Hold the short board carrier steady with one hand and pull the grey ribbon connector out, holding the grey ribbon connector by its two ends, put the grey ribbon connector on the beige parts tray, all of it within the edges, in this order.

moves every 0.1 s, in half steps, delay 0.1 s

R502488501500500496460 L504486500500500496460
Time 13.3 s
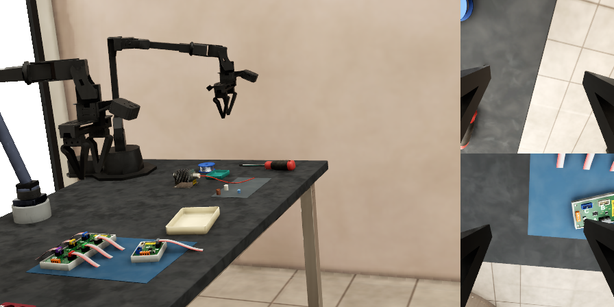C513 R422581582498600500527501596066 L488596813497600500527501596066

R505490504 L500484485498504493460
R512494509501498498500 L492482460496510488460
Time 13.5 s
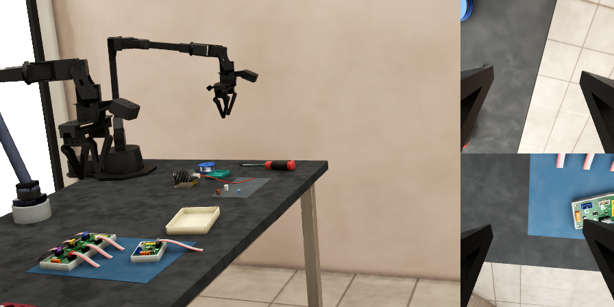C513 R422581582498600500527501596056 L488596812497600500527501596053

R519498516 L483482427491516484460
R528500522502498501500 L478482392488520480460
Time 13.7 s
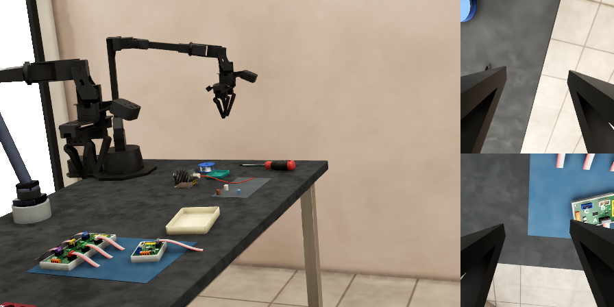C513 R422582583497600500526501596038 L487596809500600498529502596035

R531498525502496501500 L472486373486520482465
R533500526502496501500 L471490364486520482500
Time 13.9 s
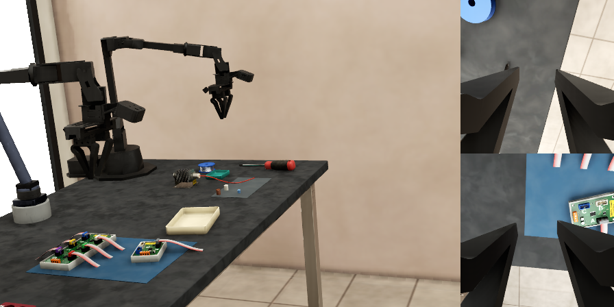C513 R425583585496600500526501597026 L485596799503600495535504594017

R533500526502496501500 L470490362484522481500
R531500525 L470492362484522481500
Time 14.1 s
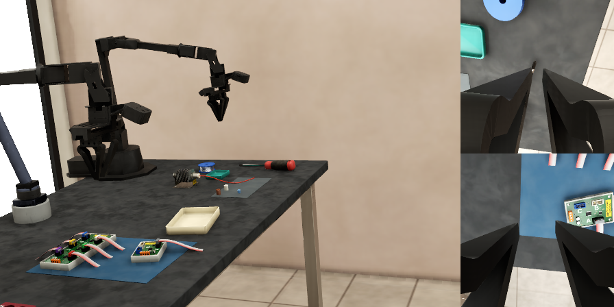C513 R427584586494600500525501597026 L483596788506599491540506591000

R531500525502498501500 L469490361483522483500
R531502525502498501500 L467490360483520483500
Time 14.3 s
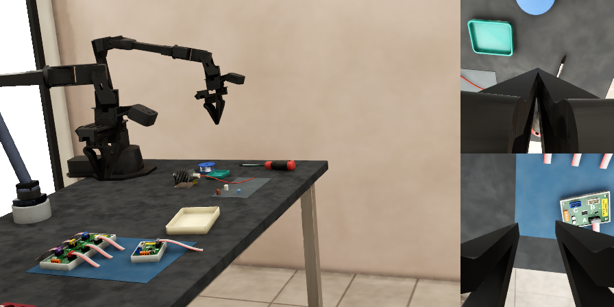C513 R429585588493600501524501597026 L480597778509599486546508588000

R531504525502496501500 L467494360485520483500
R529504524 L468504363484522485500
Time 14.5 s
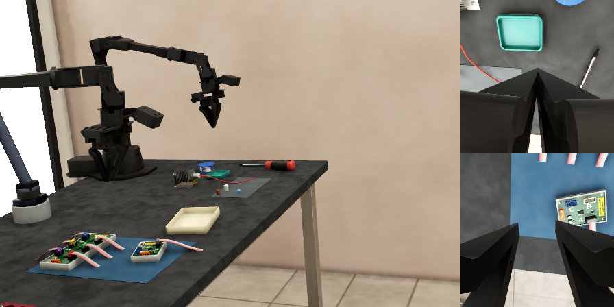C513 R431586590492600501523501597026 L477597767512598482551510585000

R529504524502496501500 L468506363485522488500
R531504525 L470504364484522485500
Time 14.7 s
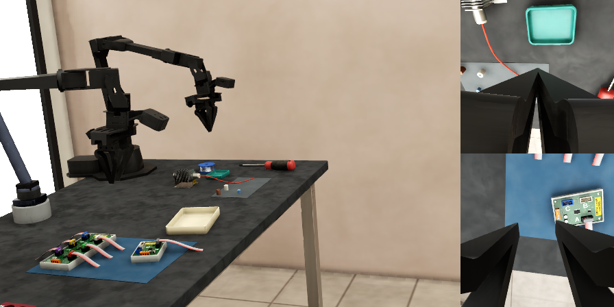C513 R433588591491600501522501598026 L475598756514596477557511582000

R531504525502498501500 L470504362484520485500
R529504524502498501500 L469504361482522485500
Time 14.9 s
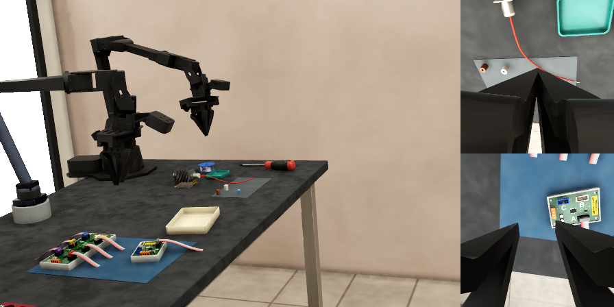C513 R435589593489599501522501598026 L472599746516595473562512578000

R528504526 L469502361482522485500
R527506524503496499500 L469500361482522485500
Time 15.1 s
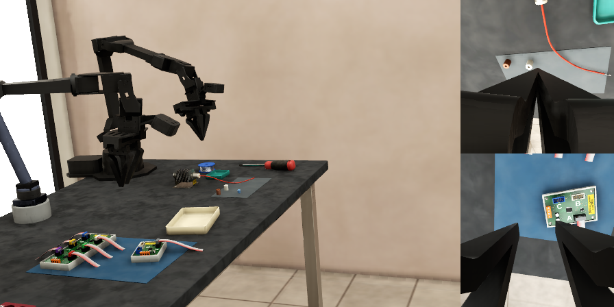C513 R437591594488599501521501598026 L469601735517593469567513573000

R527506524503496499500 L470496357482520485500
R528508522502496501500 L468494357482520485500
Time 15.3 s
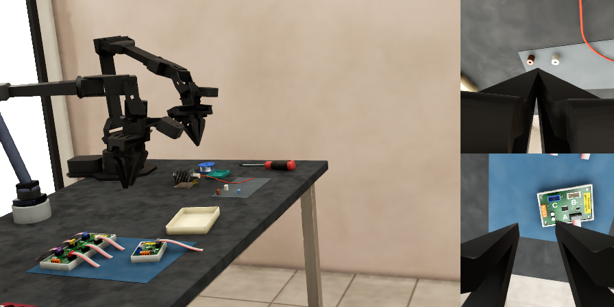C513 R439593596487599502520501598026 L466602725518592464571513569000

R528508522502496501500 L469494355481522482500
R527510524502494501500 L471494355481522482500
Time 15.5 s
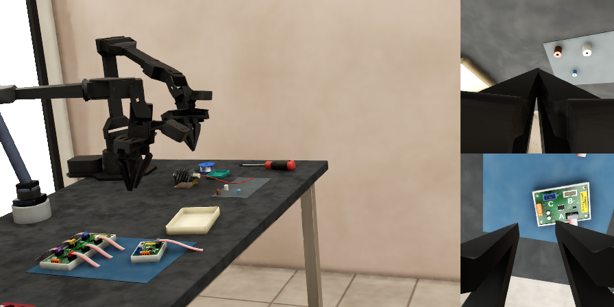C513 R440595597485599502520501598026 L464603714519590460575513564000

R525510523 L471494354481522484500
R525510523503494499500 L471496354481522484500
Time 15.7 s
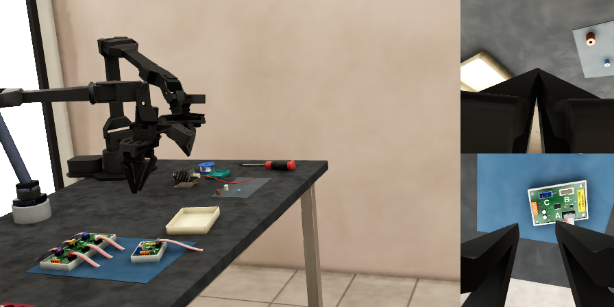C513 R442597598484599502519501598026 L461604703519587455580512559000

R524510520503494499500 L471498354481522484500
R524512520502494501500 L471498355481522484500
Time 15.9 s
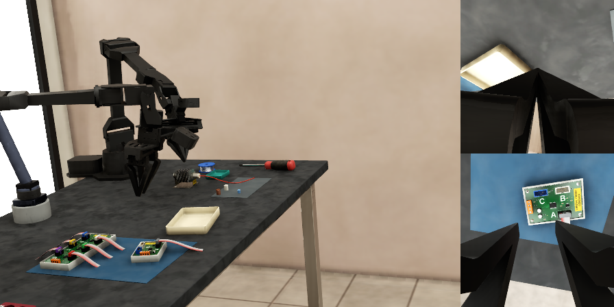C513 R444599600483598502517501598026 L459606693520585451584512553000

R522512520502494501500 L471496355481522484500
R522514521 L471494355481522484500
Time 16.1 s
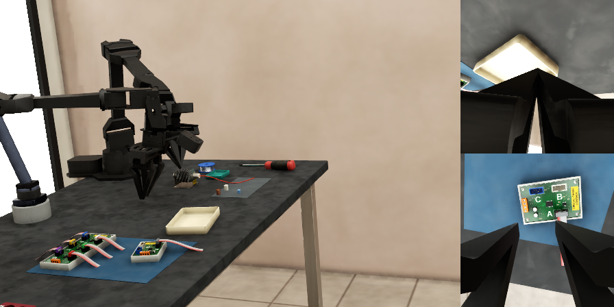C513 R445601601481598502516501599026 L456607682519582447587511548000

R520514521503496499500 L471494355481524484500
R521516519503496499500 L471496355481524484500
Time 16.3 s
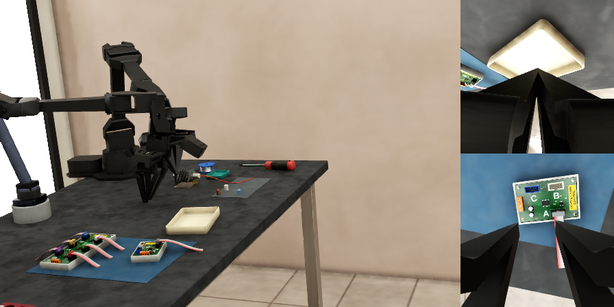C513 R446603602480598502516502599026 L454609671519579442590509542000

R519518516504496500500 L468498357479522483500
R520518514504494500500 L466500358478522485500
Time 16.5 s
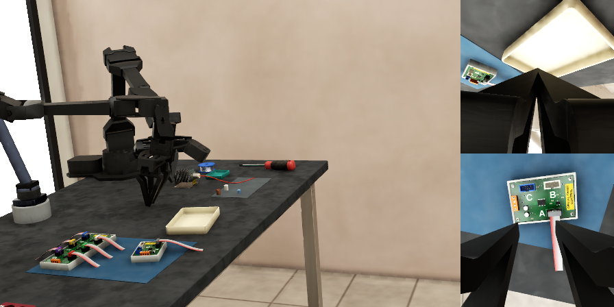C513 R447606603479598502515501599026 L452611661518577438593507536000

R518518514 L463502359478522485500
R515518512503496499500 L464502361480522486500
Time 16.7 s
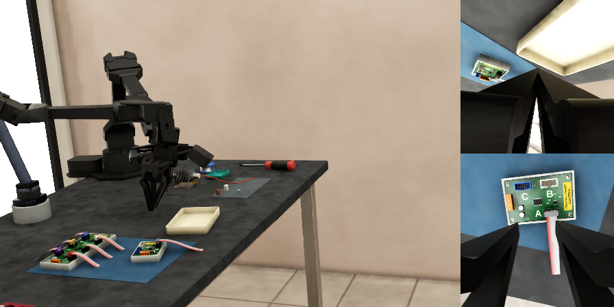C513 R448609604477597503514501599026 L449613650517573434595505530000

R513516511503496499500 L468502374480522486500
R511514511503496499500 L471504388478522485500
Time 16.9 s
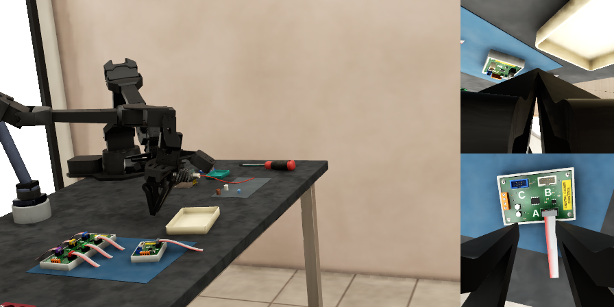C513 R449612604476597503513501599026 L446616641515570431597503524000

R510508508503496499500 L479504412479520488500
R509504506 L484502436480516490500
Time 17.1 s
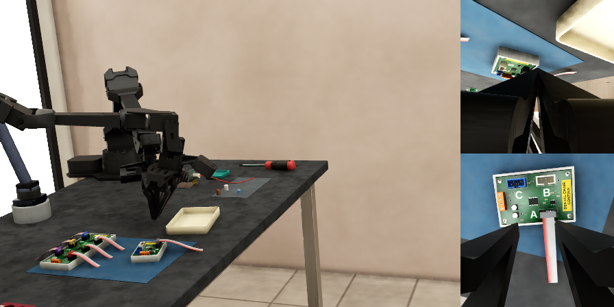C513 R449614604475597503513501599026 L444619634513567427598500518000

L491492458484510492500
L496480473
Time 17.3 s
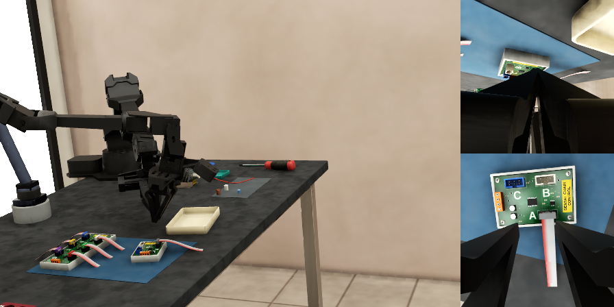C513 R449615604474597503512500599026 L443622631512565425599499515000

R507488505501498496500
hold
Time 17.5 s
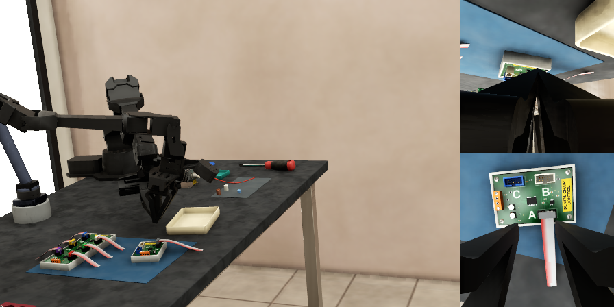C513 R449615604474597503512500599026 L444623630512564424599498514000

hold
R509482504505498493500
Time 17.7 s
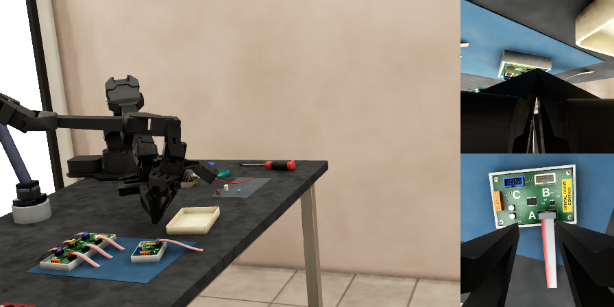C513 R449615604474597503512501599026 L444623630512564424599498514000

R511476504507498488500
R513478505510498485500
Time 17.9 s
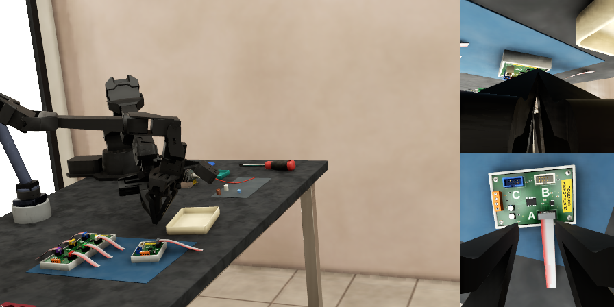C513 R449616605475597504511499599026 L444623630512564424599498514000

R511484504513498484500
R507494503511498487500
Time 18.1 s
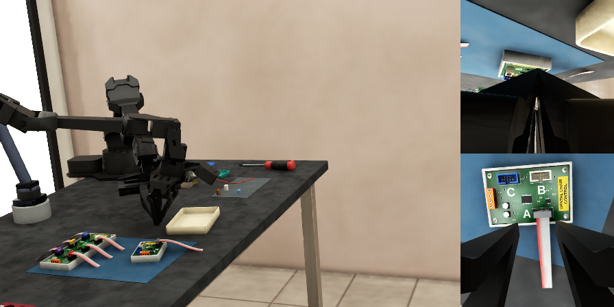C513 R450617605477597506511497599026 L444622630512564424599498514000

R504512501509498493500
R502520501507500498500
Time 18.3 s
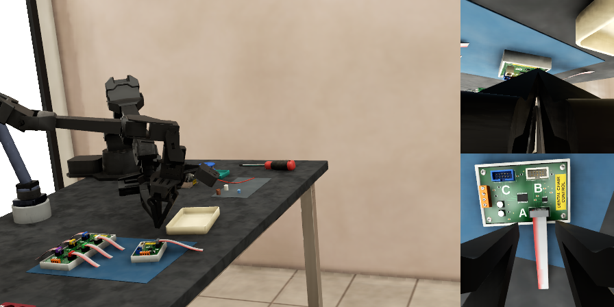C513 R450619606478597508510494599026 L444622630512564424599498514000

R500520500504500501500
R501518498
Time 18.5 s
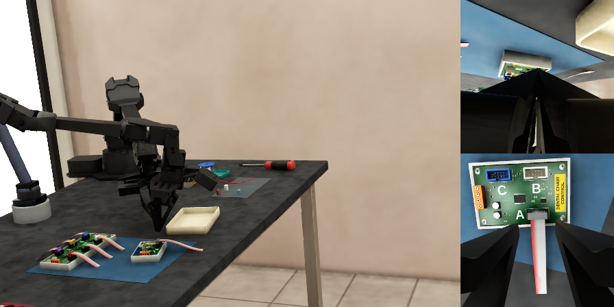C513 R450621606477597509510493599026 L444622630512564424599498514000

R501512496501500503500
R501504496
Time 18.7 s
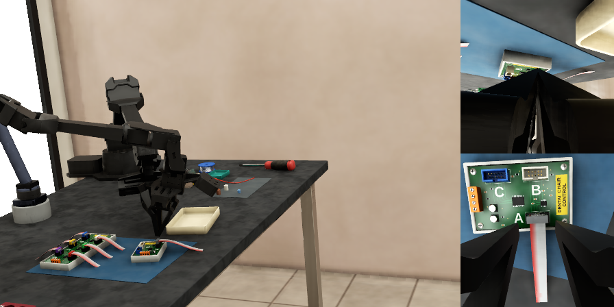C513 R449623606476597509510493599026 L444622630512564424599498514000

hold
hold
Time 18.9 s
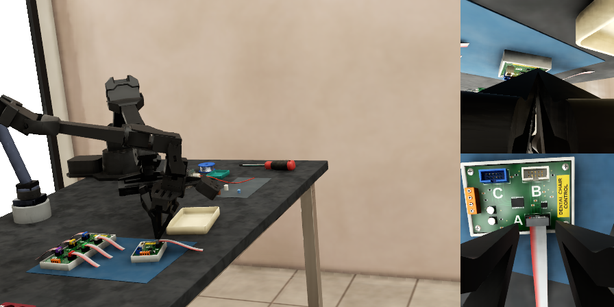C513 R449624606475596509510493599026 L444622630512564424599498514000

R503492497
R503494499501500498500
R503498499500500500500
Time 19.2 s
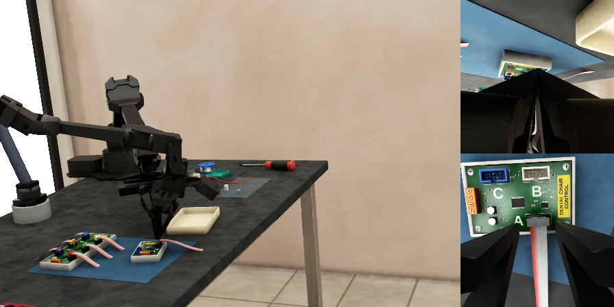C513 R449624606475596509510493599026 L444622630512564424599498514000

R502502501
R502502501502500501500
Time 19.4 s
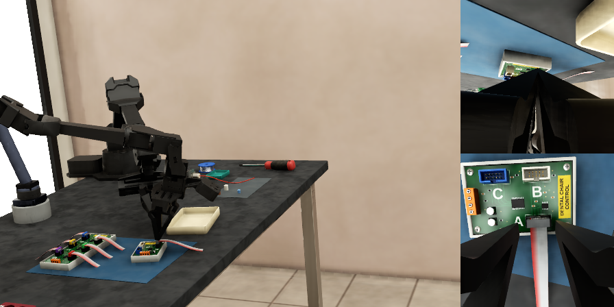C513 R449625606474596509510493599026 L444622630512564424599498514000

R504498501
R504496501
